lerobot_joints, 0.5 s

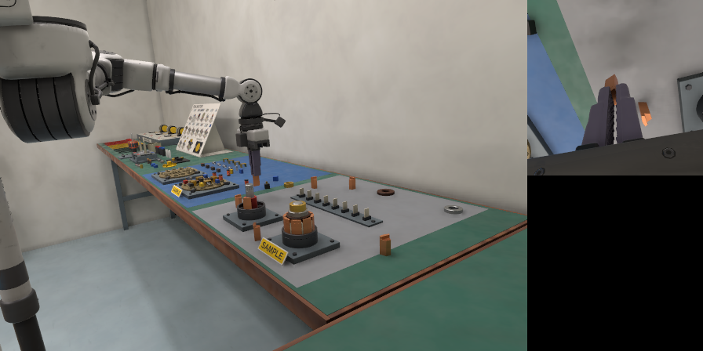R joints -76 102 102 95 79 77 -14, 707 264 86, 0 0 -100, -5 -100 0, 5. Torso joints 614. Base. Camera 240 -616 305, 47 85 -23, 86 -50 -8
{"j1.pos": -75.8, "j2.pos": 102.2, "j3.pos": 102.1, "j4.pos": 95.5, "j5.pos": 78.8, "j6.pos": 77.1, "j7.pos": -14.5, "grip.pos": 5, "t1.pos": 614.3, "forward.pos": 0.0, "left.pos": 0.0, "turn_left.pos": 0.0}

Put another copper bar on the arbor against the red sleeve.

{"j1.pos": -79.8, "j2.pos": 108.7, "j3.pos": 88.8, "j4.pos": 112.2, "j5.pos": 72.1, "j6.pos": 84.4, "j7.pos": -30.5, "grip.pos": 0, "t1.pos": 614.4, "forward.pos": 0.0, "left.pos": 0.0, "turn_left.pos": 0.0}
